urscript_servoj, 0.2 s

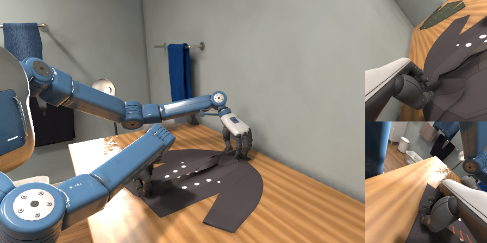R joints 61 -4 -81 81 94 -77 -65, 455 299 22, -2 2 -100, -81 58 3, 3, tips 18 46 175, 28 69 178, 5 71 178, -17 70 173, -39 121 157. L joints 31 50 -2 60 76 -77 -58, 748 701 27, 3 -1 -100, -81 59 -3, 16, tips 26 -47 175, 29 -81 177, 6 -88 178, -18 -79 171, -39 -82 155. Torso joints 348. Camera 932 -525 572, -32 90 -29, 94 32 -5
servoj([1.0608, -0.0699, -1.4176, 1.4186, 1.6440, -1.3502, -1.1430]) # right
rq_move(249) # right
set_thumb([0.018, 0.046, 0.175]) # right
set_index([0.028, 0.069, 0.178]) # right
set_middle([0.005, 0.071, 0.178]) # right
set_ring([-0.017, 0.070, 0.173]) # right
set_little([-0.039, 0.121, 0.157]) # right
servoj([0.5463, 0.8801, -0.0431, 1.0531, 1.3268, -1.3438, -1.0209]) # left
rq_move(225) # left
set_thumb([0.026, -0.047, 0.175]) # left
set_index([0.029, -0.081, 0.177]) # left
set_middle([0.006, -0.088, 0.178]) # left
set_ring([-0.018, -0.079, 0.171]) # left
set_little([-0.039, -0.082, 0.155]) # left
set_torso([0.348])

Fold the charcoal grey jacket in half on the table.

servoj([1.0744, -0.0655, -1.4355, 1.4156, 1.6617, -1.3401, -1.1411]) # right
rq_move(255) # right
set_thumb([0.025, 0.080, 0.163]) # right
set_index([0.028, 0.050, 0.169]) # right
set_middle([0.007, 0.059, 0.172]) # right
set_little([-0.039, 0.127, 0.155]) # right
servoj([0.5471, 0.8815, -0.0506, 1.0576, 1.3180, -1.3518, -1.0053]) # left
rq_move(255) # left
set_thumb([0.026, -0.080, 0.163]) # left
set_index([0.029, -0.062, 0.170]) # left
set_middle([0.006, -0.074, 0.173]) # left
set_ring([-0.017, -0.077, 0.171]) # left
set_little([-0.039, -0.080, 0.155]) # left
